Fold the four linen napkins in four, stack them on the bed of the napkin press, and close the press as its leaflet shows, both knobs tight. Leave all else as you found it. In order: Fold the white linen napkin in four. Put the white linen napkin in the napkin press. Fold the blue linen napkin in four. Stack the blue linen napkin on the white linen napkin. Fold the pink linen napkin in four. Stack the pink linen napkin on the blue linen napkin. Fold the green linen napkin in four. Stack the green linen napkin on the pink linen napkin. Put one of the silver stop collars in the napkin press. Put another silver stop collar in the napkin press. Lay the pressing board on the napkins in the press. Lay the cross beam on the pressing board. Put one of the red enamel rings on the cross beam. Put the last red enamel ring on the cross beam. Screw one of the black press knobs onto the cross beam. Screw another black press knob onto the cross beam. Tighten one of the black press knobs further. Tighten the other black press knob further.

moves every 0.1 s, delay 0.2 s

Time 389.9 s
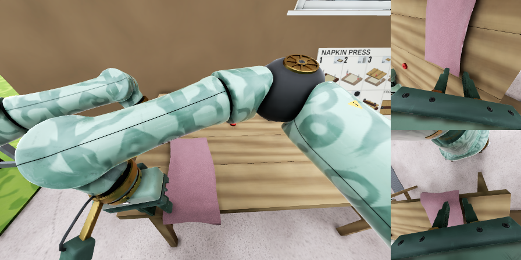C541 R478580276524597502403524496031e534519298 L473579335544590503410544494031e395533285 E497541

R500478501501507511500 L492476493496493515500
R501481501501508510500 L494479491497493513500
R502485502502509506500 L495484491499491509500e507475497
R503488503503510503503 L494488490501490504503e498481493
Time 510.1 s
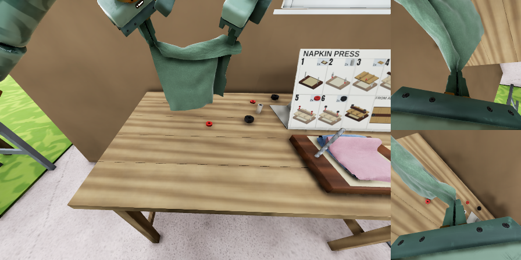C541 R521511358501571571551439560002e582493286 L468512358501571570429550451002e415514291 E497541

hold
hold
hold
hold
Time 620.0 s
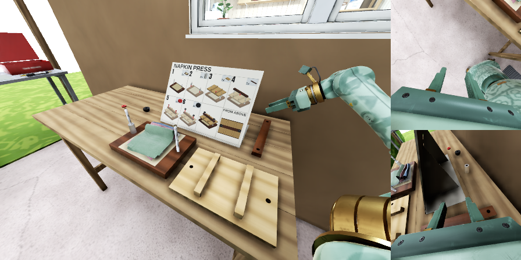C535 R574558378436561548560501580045e622556287 L418540261490598515599511492045e383504195 E466536

R503504531502499502500
R499505527502500501500
R495505524
R489505524
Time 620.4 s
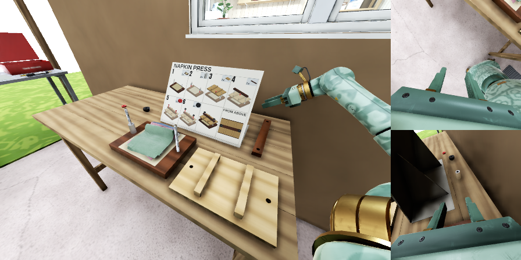C535 R575561392434558548559500581045e619550296 L418540261490598515599511492045e383504195 E466536

R483507525
R477508526
R473508527
R469508526
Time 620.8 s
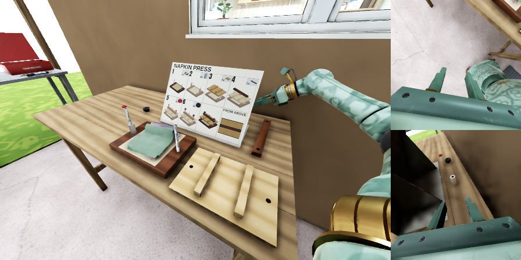C535 R569564403434558548559500581045e614542305 L418540261490598515599511492045e383504195 E466536

R466508524
R471507518
R477505512
R487502506e492502506
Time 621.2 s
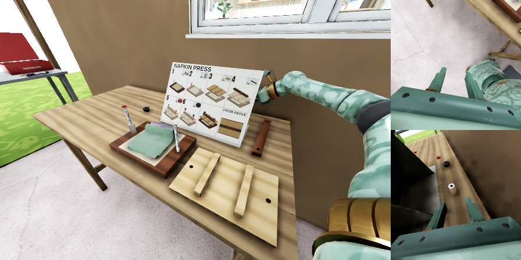C535 R556568414434558548559500581045e604536315 L418540261490598514599511492045e383504195 E466536

R495500501
hold
hold
hold
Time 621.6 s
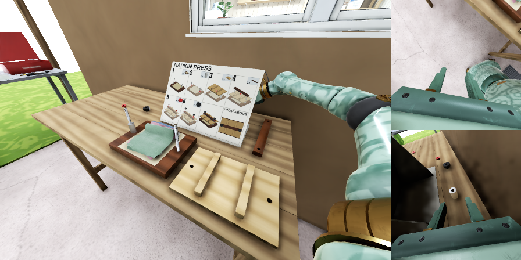C535 R552569415434558548559500581045e603535317 L418539261490598515599511492045e384503195 E466536

hold
hold
R500500499
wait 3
R499500500
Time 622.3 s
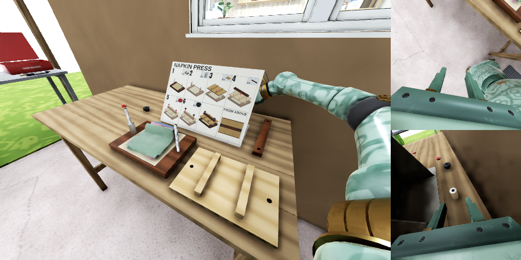C535 R552569415434557548559500581045e603535317 L418539261490598514599511492045e384503195 E466536

R498501501
R497502502500499500500
R496503502
R496503502500499500500
R496502501501498500500
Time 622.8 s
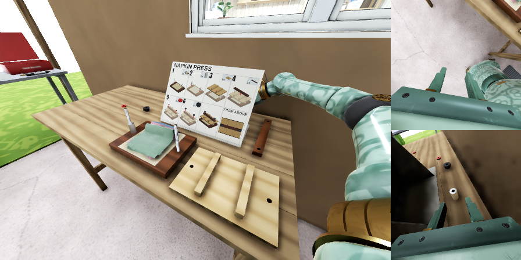C535 R551570416434558548558500581045e601535318 L418539261490598514599511492045e384503195 E466536

R497503501
R497503502500499500500
R496502502
R496503502500499500500
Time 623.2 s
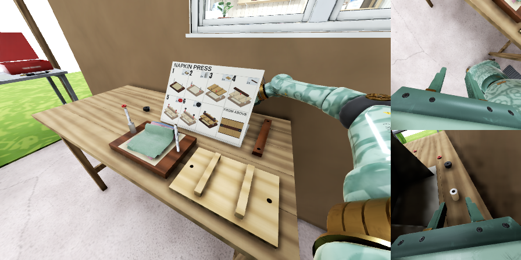C535 R549572417432557546557500582045e599535320 L418539261490598514599511492045e383503195 E466536

R497503502500498501500e494505504
R497502501e495504505
R497503501500499500500e496503503
R496502502
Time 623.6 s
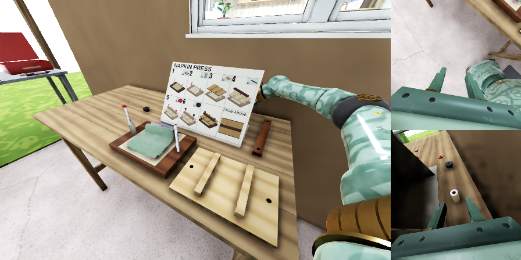C535 R547574418431557545555500584045e597537322 L418540261490598514599511492045e383504195 E466536

R496503502500499500500
R496502502500498500500
R496502502
R497503502
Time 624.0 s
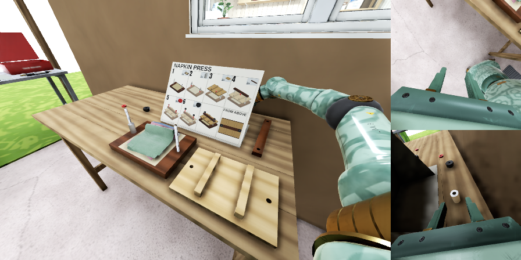C535 R545575419430557543553500585045e594538323 L418539261490598514599511492045e383504195 E466536

R497502502
R497502502
R496503501
R496503501
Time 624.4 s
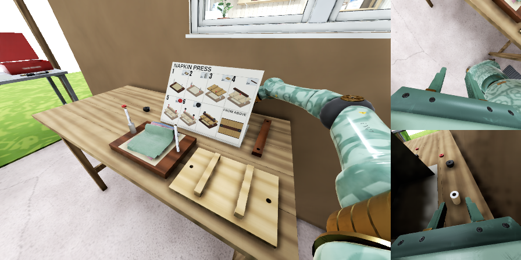C535 R544577420430557543553500585045e592538325 L418539261490598514599511492045e383504195 E466536

R497502502
R497502502
R496502502e496504502
R496502502e496506502
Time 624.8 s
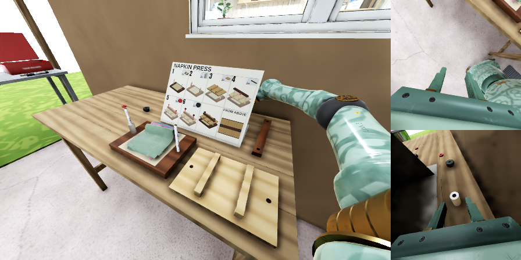C535 R542578421430557543552500585045e591539326 L418540261490598514599511492045e383504195 E466536

R497503502
R497503502
R496502502
R496502502
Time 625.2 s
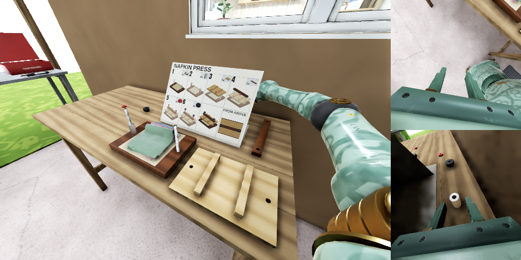C535 R540580422430557543553501585045e589541327 L418540261490598514599511492045e383504195 E466536

R496502502
R496502502
R496502502
R496502502
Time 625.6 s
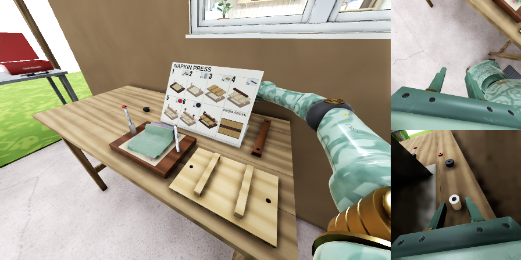C535 R539581423430557543553501585045e587542328 L418540261490598514599511492045e383504195 E466536

R497502502
R497502502
R497502501e497505501
hold
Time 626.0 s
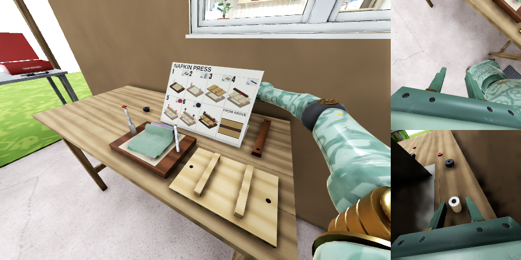C535 R537583424430557543553501585045e584543329 L418540261490598514599511492045e383504195 E466536

hold
hold
hold
hold
R501498500
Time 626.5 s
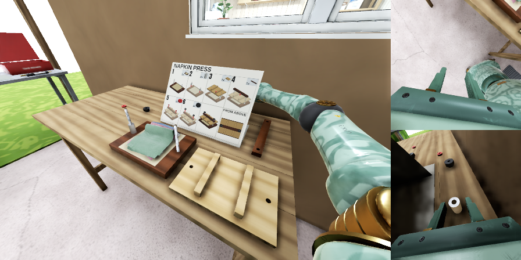C535 R536583424430557543553501585045e584544329 L418540261490598514599511492045e383504195 E466536

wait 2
R500499500501500500497
R499500500
R498501500500500499500
R497501501
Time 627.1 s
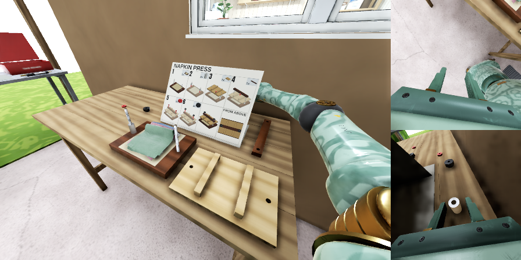C535 R536583425430557543553500585042e584544329 L418540261490598514599511492045e383504195 E466536

R497500501
hold
Re500504501
R500499499500499500497
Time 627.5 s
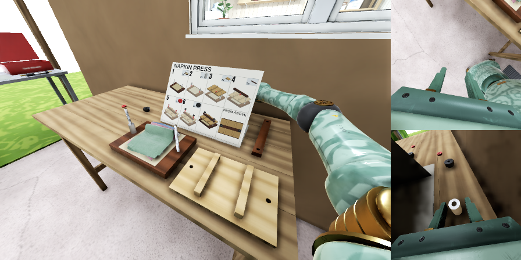C535 R535583425431558543553500585042e583544330 L418540261490598514599511492045e383504195 E466536

hold
hold
hold
hold
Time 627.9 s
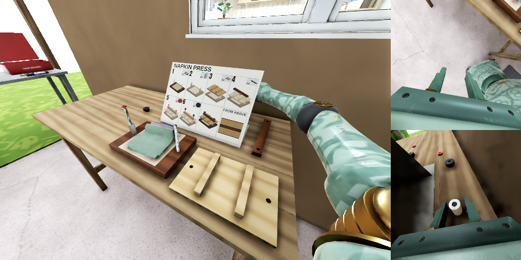C535 R535583425430558543552500585039e582545330 L418540261490598514599511492045e383504195 E466536

R500500500500500500461
hold
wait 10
R503497498
R505495497
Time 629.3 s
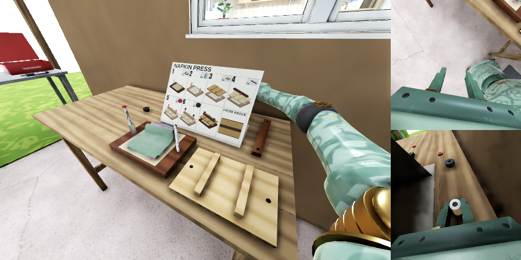C535 R535583425430558543552500585023e582545330 L418540261490598514599511492045e383504195 E466536

R508490494
R511487492e516500491
R515485490e518501490
R516484489
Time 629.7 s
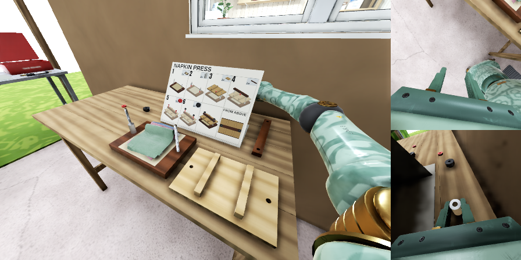C535 R538580423430558543552500585023e587544327 L418540261490598514599511492045e383504195 E466536

R518481488
R520479487
R524479485
R526480483500500501500
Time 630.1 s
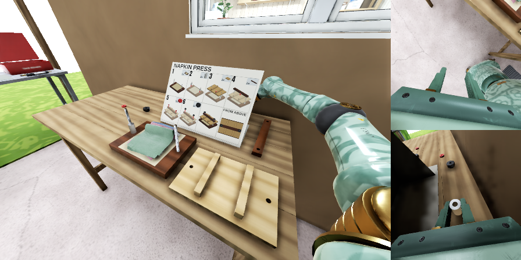C535 R545573419430558543552500585023e596542322 L418540261490598514599511492045e383504195 E466536

R527483481500501501500
R528486479500502500500
R531488475500502500500
R532489472
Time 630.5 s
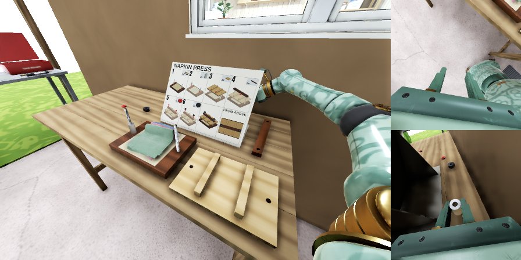C535 R557565411431557544553500585023e606540314 L418540261490598514599511492045e383504195 E466536

R531490471500502500500
R527492471500502500500
R522492471500502500500e519501472
R516491473
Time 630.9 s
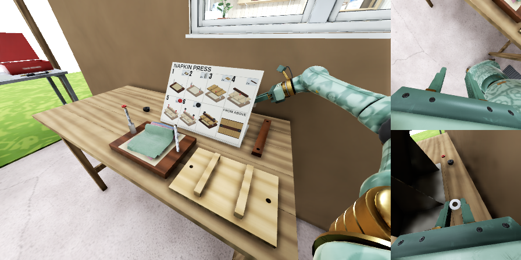C535 R571561399433557547557499582023e617539300 L418540261490598514599511492045e383504195 E466536

R507491473499501501500
R500490471
R496490468
R493489464
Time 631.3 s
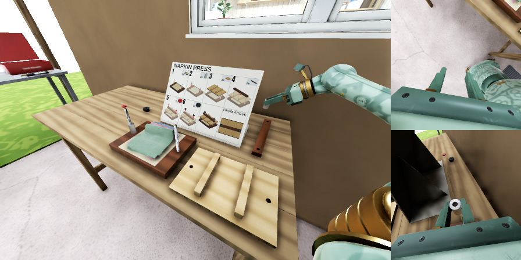C535 R576557387434557548559500581023e624539288 L418540261490598514599511492045e383504195 E466536

R490489461
R488490460e508501469
R487491461e506501471
R486491463e504500474
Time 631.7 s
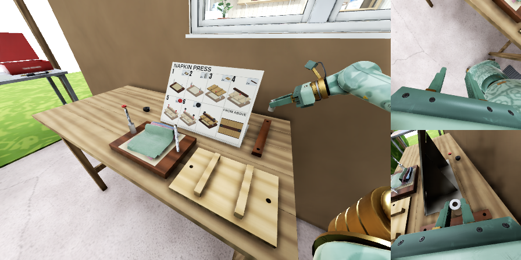C535 R573553371434557548559500581023e628538274 L418540261490598514599511492045e383504195 E466536

R485491466500497500500
R483491469500495500500
R478490473500495501500
R474490476500494501500
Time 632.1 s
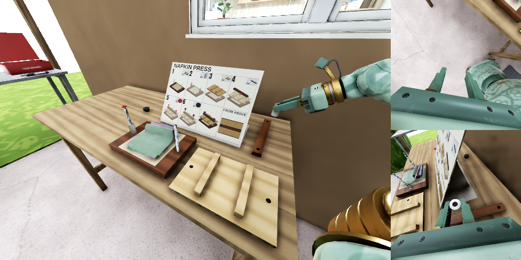C535 R567549355433558547557499582023e630538264 L418540261490598514599511492045e383504195 E466536

R470491478500494500500
R466491480500494500500
R463492482500494501500e498497514
R461492484500494501500e498498519
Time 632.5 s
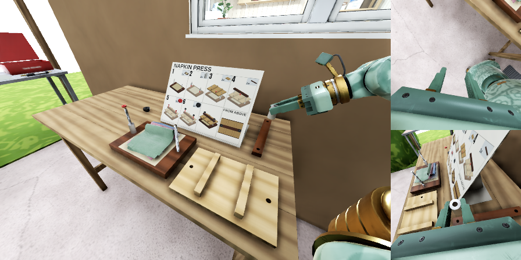C535 R555545345430558542550499586023e629536263 L418540261490598514599511492045e383504195 E466536

R461493486500494500500
R462494488500494500500
R463496490500494501500
R465498491500494501500
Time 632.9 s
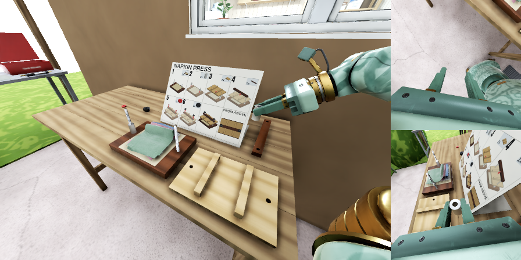C535 R538543338426558535542499591023e628534273 L418540261490598514599511492045e383504195 E466536

R466498492500494500500
R465499493500495500500
R465500495500495500500
R465500496500495500500
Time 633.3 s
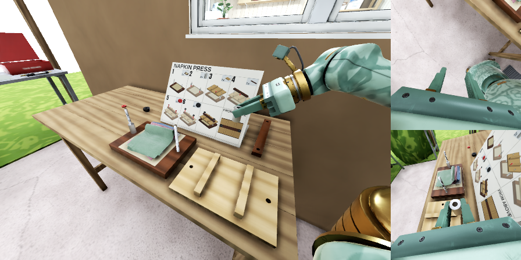C535 R522542334423558528534500594023e624533287 L418540261490598514599511492045e383504195 E466536

R464500497500495501500
R463500499501495501500
R463501500501495500500
R462502501500495500500
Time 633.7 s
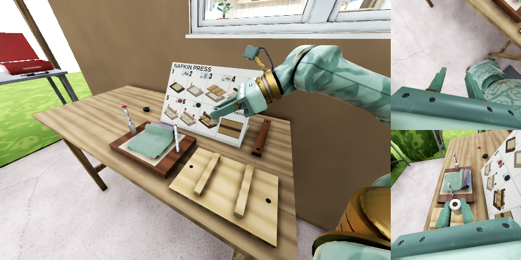C535 R506542333421557522527500596023e613537306 L418540261490598514599511492045e383504195 E466536

R461502503500494500500
R463503504500495500500
R470503504500496500500
R479502503501497501500
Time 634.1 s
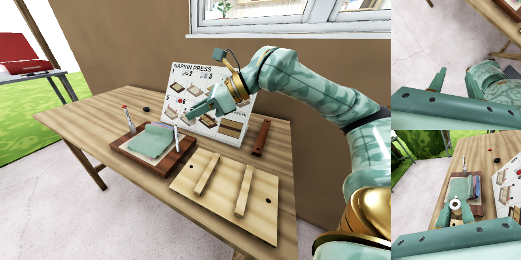C535 R490543334420558516519500598023e600542319 L418540261490598514599511492045e383504195 E466536

R490501502
R498500500500500500500
hold
hold
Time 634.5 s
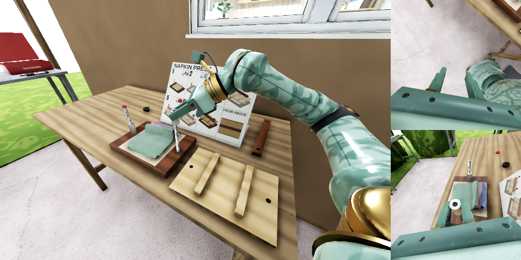C535 R480545335419557512515500599023e590545326 L418540261490598514599511492045e383504195 E466536

hold
R500500500
R499502500
R499503500
R500504500
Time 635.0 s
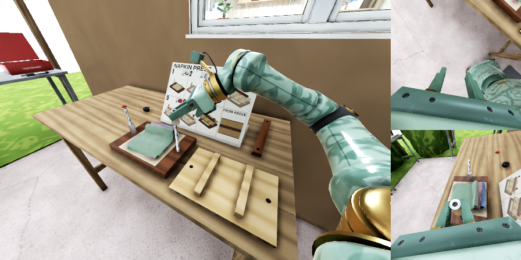C535 R480545335419558512515500599023e590545326 L418540261490598514599511492045e383504195 E466536

R500505500
R500505500
R500504500
R501504499
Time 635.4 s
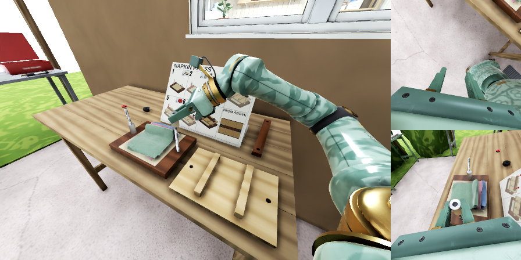C535 R480548336419558512515500599023e590546326 L418540261490598514599511492045e383504195 E466536

R501505499
R500505499
R500504500
R501504500
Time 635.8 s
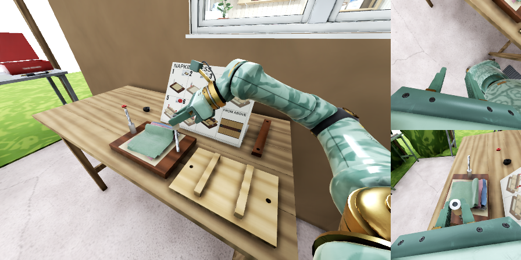C535 R480550336419558512515500599023e591546325 L418540261490598514599511492045e383504195 E466536

R501504499
R500503499
R500502499
hold
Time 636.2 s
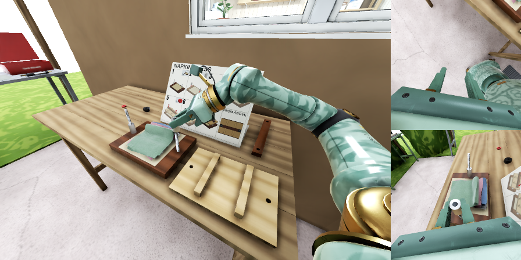C535 R480552336419558512515500599023e592547325 L418540261490598514599511492045e383504195 E466536

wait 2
R500500500
R500502500
R501504499
R501505499
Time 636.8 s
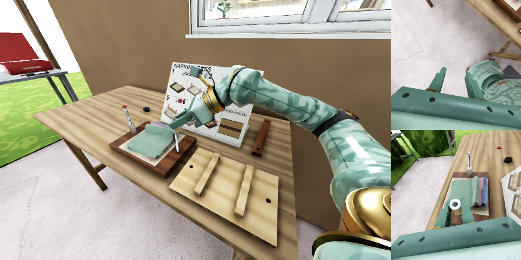C535 R480553336419558512515500599023e592548325 L418540261490598514599511492045e383504195 E466536

R500505500
R500505500
R500505499
R501505499
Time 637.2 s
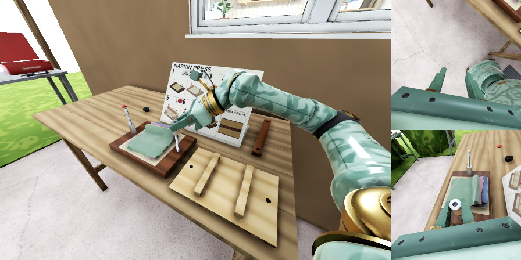C535 R480556336419558512515500599023e592548324 L418540261490598514599511492045e383504195 E466536

R501505499
R500504499500499501500
R500504499
R501505500500500500500
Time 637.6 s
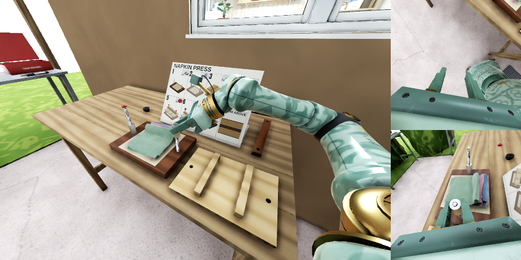C535 R480558336419558512515500599023e593549324 L418540261490598514599511492045e383504195 E466536

R501505500
R500505499
R500505499
R501505499
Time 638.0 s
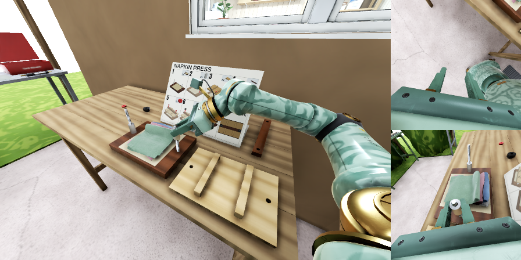C535 R480561336419557512514500599023e594550323 L418540261490598514599511492045e383504195 E466536

R501504500
R500504500
R500505499
R500505499
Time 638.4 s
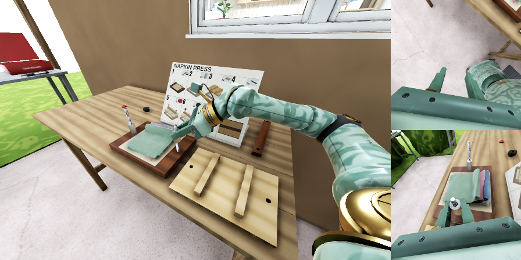C535 R480563336419557512514500599023e594551323 L418540261490598514599511492045e383504195 E466536

R501505499
R501505500
R500504500
R500504499
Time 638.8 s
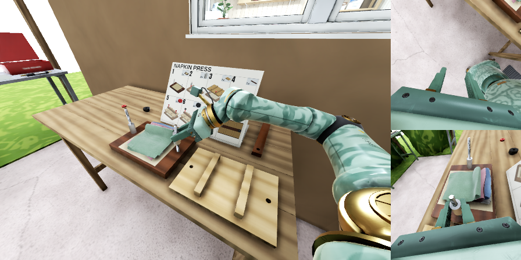C535 R480565336419557512514500599023e595551322 L418540261490598514599511492045e383504195 E466536

R500505499
R501505500
R501505500
R500504499
